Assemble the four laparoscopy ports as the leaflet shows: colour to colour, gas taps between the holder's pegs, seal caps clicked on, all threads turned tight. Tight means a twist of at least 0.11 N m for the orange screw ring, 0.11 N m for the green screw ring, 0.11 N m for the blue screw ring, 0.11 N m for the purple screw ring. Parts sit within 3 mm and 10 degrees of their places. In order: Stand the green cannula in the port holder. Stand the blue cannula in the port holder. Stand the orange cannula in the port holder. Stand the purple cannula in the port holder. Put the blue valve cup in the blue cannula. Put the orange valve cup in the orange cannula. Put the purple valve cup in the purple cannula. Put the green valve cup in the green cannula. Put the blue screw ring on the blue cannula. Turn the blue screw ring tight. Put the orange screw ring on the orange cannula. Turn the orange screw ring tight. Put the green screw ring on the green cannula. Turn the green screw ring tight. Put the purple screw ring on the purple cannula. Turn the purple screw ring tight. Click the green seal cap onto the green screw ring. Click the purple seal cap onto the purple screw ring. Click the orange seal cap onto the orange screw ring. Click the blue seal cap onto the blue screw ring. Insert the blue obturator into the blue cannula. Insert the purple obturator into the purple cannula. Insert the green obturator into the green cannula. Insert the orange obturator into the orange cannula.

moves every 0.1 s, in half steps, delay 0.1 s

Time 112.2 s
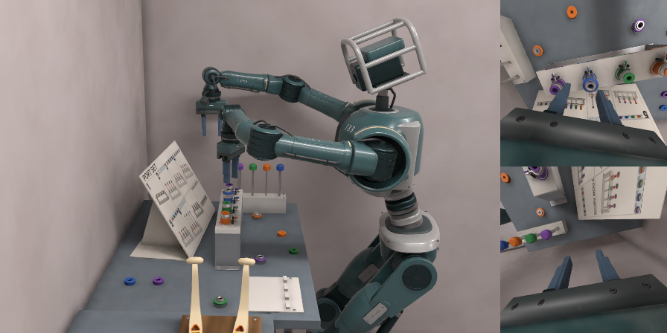C517 R465623739500600500400500500045e538581752 L486644672500600501469500405050e510593600

L526508543499386497500e502490538
L526510543500386500500e504488534
L526508543500384500500e506486535
L526508543501386498500e505492536
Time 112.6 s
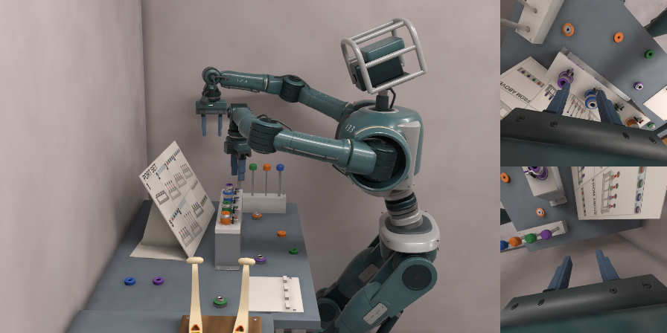C517 R465623739500600500400500500045e538581752 L491645681500600500550500413050e511590608

L524508542500386500500
L527510541500386500500
L526510543502386501500
L524512542502386501500
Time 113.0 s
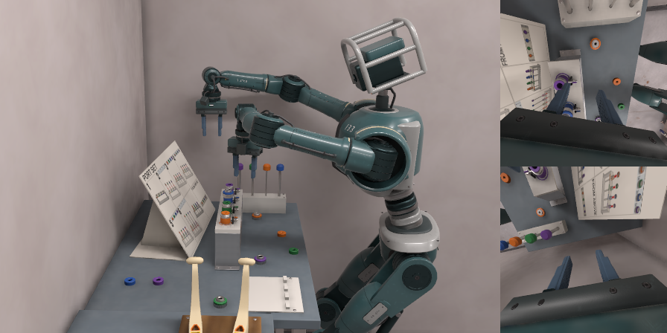C517 R465623739500600500400500500045e538581752 L497647690500600500598500480050e512589616

L523516539501388498500
L525522540501386498500
L522526537500386500500
L521530534500384500500
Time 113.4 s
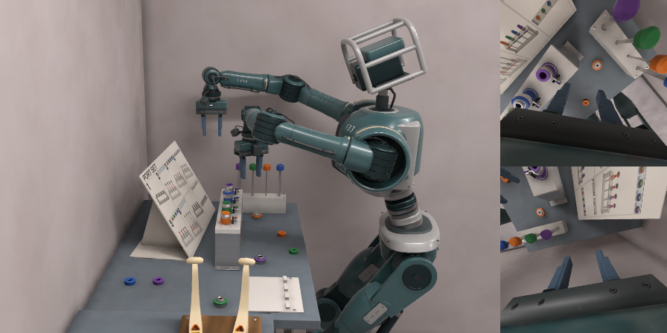C517 R465623739500600500400500500045e538581752 L502651699500600500581500559050e514588624

L518534531501384498500
L517538528501386498500
L515542523500386500500
L512544520500386500500
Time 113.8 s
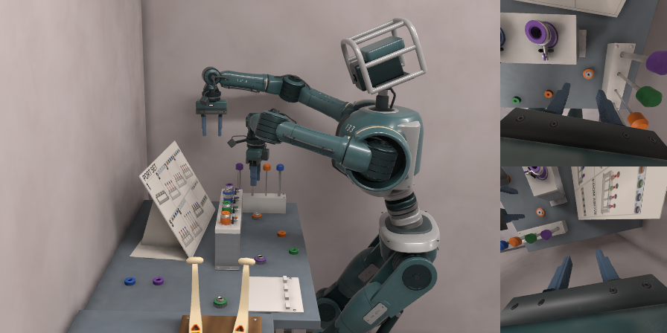C517 R465623739500600500400500500045e538581752 L506659705500600500510500600050e516590632

L507546514500386500500
L504548510500386500500e509506521
L503550508500386500500
L502548505500392500500
